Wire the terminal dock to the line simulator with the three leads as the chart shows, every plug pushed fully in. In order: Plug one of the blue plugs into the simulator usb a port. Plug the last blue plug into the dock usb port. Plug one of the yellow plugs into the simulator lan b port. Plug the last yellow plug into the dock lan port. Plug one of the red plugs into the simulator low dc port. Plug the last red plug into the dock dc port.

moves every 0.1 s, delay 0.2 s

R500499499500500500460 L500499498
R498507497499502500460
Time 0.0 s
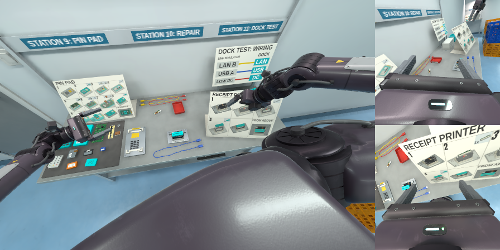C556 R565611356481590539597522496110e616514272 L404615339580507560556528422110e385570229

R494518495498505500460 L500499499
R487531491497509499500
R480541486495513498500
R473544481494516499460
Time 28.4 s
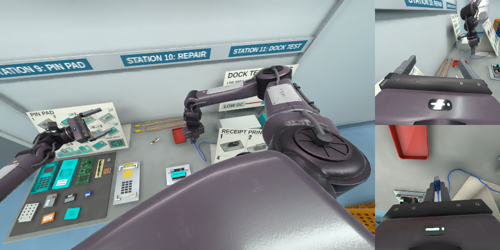C556 R516665336503599483595502530014e577560333 L405615339580507560556528422110e385570229

R559499507502510497500
R559498506502508496500
R560498505503505495500
R560498506503504495500
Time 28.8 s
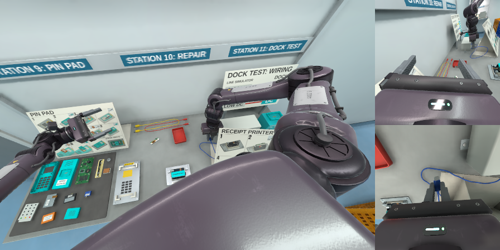C556 R542665340504599486599498514014e595555323 L405615339580507560556528422110e385570229

R560499505503503495500
R561498505504502494500
R562498504504501492500
R561498504503500492500
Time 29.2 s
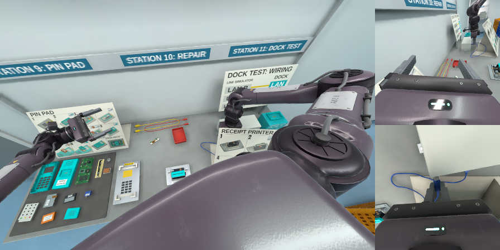C556 R569665343511599490599490509014e607550312 L405615339580507560556528422110e385570229

R560498505504500492500
R560497506504499491500
R561497506504499490500
R560497506505498489500
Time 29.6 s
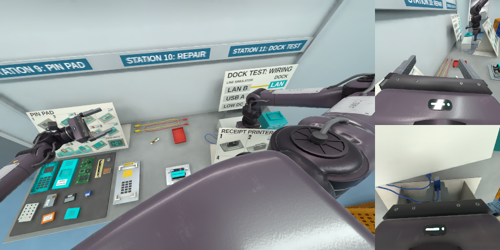C556 R596664346523597496597477509014e612547304 L404615339580507560556528422110e385571229

R561496506505497488500
R561496507505496487500e505499491
R559495509506496485500
R554495510507495484500
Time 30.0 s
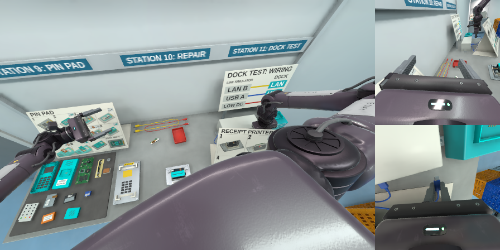C556 R623663350540592504591460510014e615545299 L404615339580507560556528422110e385570229

R548495509506494484500
R538495509506494485500
R529495509505495486500
R520496506504496489500
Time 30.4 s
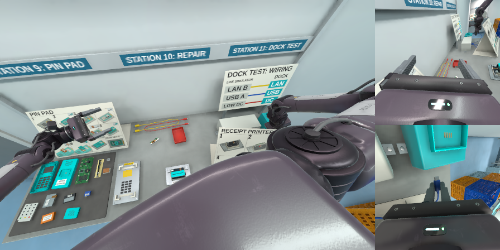C556 R644661355559579516578439512014e615544299 L404615339580507560556528422110e384570229

R512497504503497493500
R505498502502498496500
hold
hold
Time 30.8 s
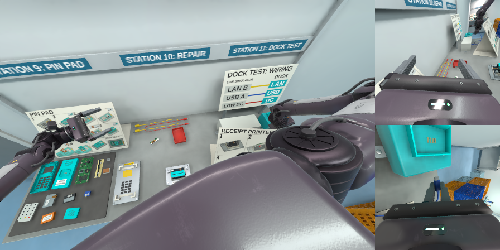C556 R651660357568570522569429513014e614545301 L404615339580507560556528422110e385570229

hold
hold
hold
R499499498
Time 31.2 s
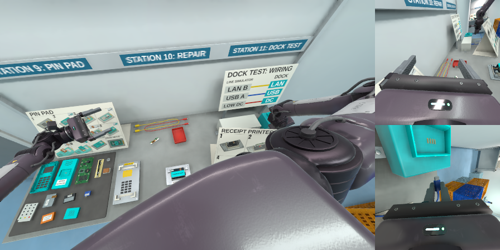C556 R651660357568570522569429513014e614546301 L404615339580507560556528422110e385570229

hold
hold
hold
R499510499
R499521500501499500500
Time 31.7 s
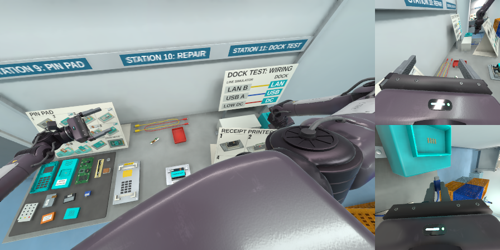C556 R651660357568570522569429513014e614545301 L404615339580507560556528422110e385570229

R499526501
R499526502501499501500
R498520502501498501500e488513516
R498513502
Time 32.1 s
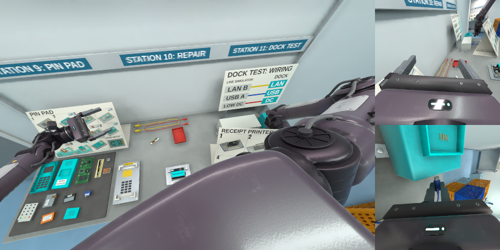C556 R651671358567570524569429513014e609552308 L404615339580507560556528422110e385570229

R499505503501499500500
R499501501501499500500
R499499502
R500499503501499500500
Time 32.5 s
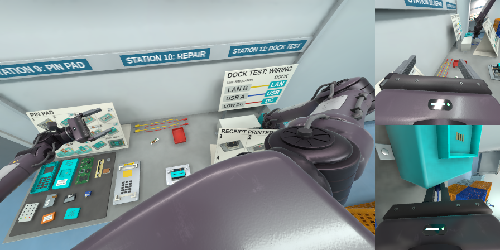C556 R650675359566570526569429514014e607555311 L404615339580507560556528422110e385571229

R499499506502498500500
R498499509502498501500
R497500512
R497500513
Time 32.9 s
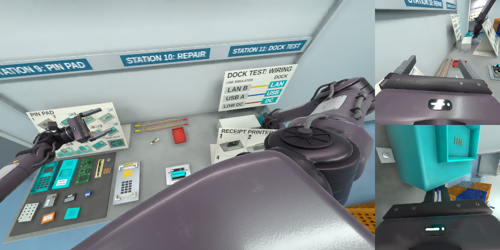C556 R650675362566570528569429514014e607555312 L404615339580507560556529422110e385571230

R497500514
hold
R499500503
R500500497
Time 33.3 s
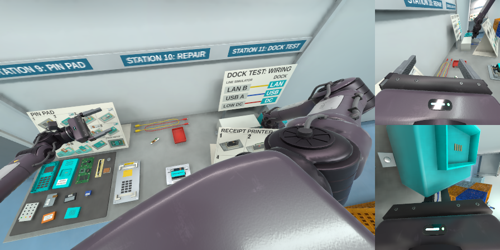C556 R650675364566570527569429515014e606556313 L404615340580507560556529422110e385571231

R500500496
R499500497500500500500
hold
hold
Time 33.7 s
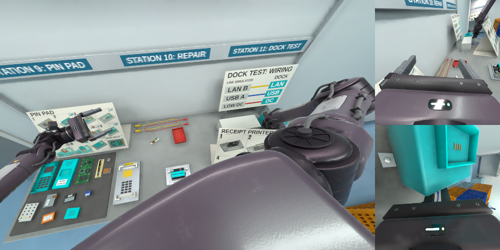C556 R650675362566570529569429513014e607555311 L404616339580507560556528422110e385571229

R498500498500499500513
hold
R499500497
hold
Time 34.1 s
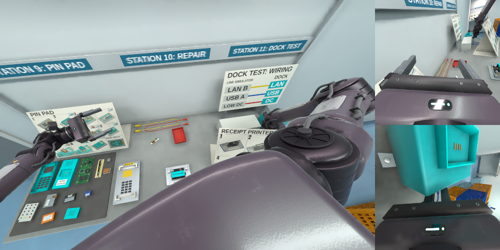C556 R650675362566569529569429513014e606555311 L404615339580507560556528422110e385571229

hold
hold
hold
hold
hold
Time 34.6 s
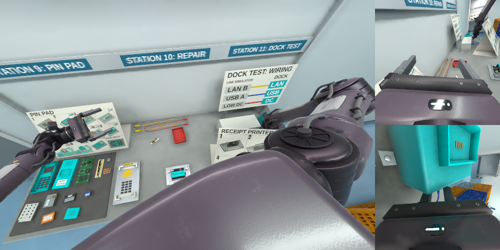C556 R650675362566570529569429514027e607555311 L404615339580507560556528422110e385571229

R492489496500500501500
R483477493499500502500
R476464491498500505500
R470456490497499509504
R463456494496497512500
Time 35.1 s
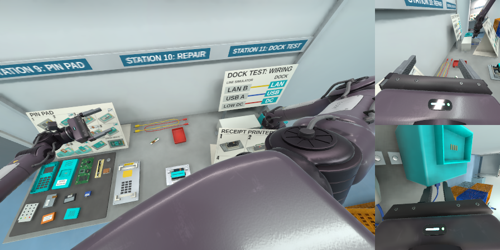C556 R643667360563573528572432515027e612548303 L404615339580507560556528422110e385571229

R455462499495495514500
R447471504495493514500
R441480507496491514500
R438488508497489513500
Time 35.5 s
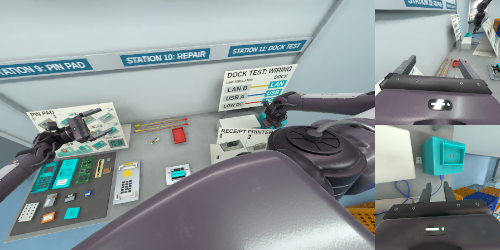C556 R624650359545585526582449525031e619540291 L404615340580507560556529422110e385571230

R437492507498488511500
R437495506498486510500
R438497506498484509500e496510513
R438499506498482509500
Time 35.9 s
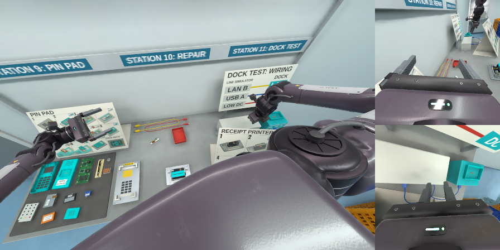C556 R597646363524592529583465542031e618540292 L404615339580507560556528422110e385571229

R438500506498481509500
R439502506497480508500
R440502506497479507500
R441502507497479506500
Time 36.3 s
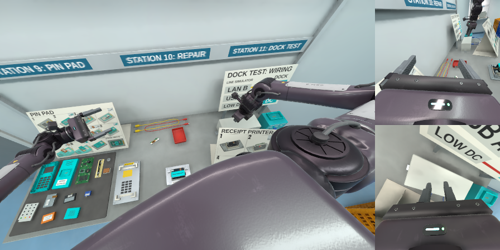C556 R566647366501596529569478569031e615544299 L404615339580507560556528422110e385570229

R442503508497479505500
R443504510496478504500
R445505511496477503500
R446505512497477502500
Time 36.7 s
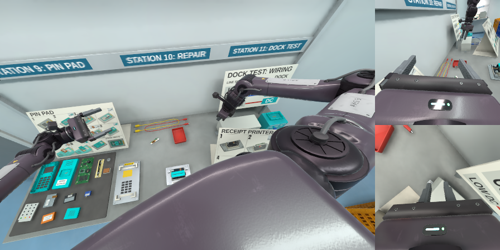C556 R544648369488597522547486587031e606550313 L405615339580507560556528422110e385570229

R447505513497477501500e459511536
R449506514497477499500
R451506516498477499500
R456507515498478498500
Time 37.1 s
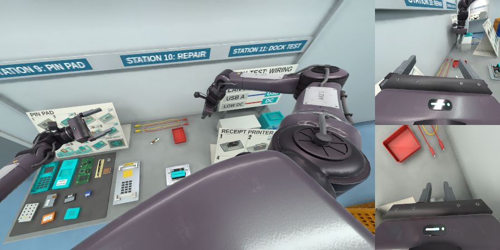C556 R520652376481597511513491599031e590555327 L405616339580507560556528422110e385570229

R461506515499481498500
R471504512500485498500
R482503507501490499500
R491500503501495500500
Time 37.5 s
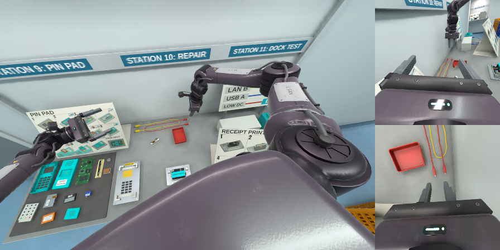C556 R503655382482598503484494598031e570558336 L405616339580507560556528422110e386570228

R498499500
hold
hold
hold
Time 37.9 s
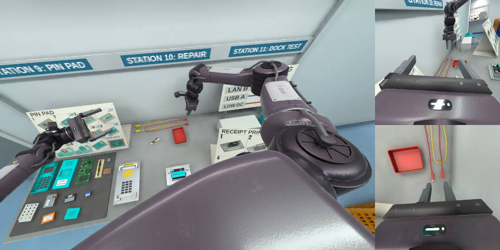C556 R501655383481598503479493598031e567558337 L405616339580507560556528422110e385570228

hold
B501503500
B504510500
B508521500
B512532500
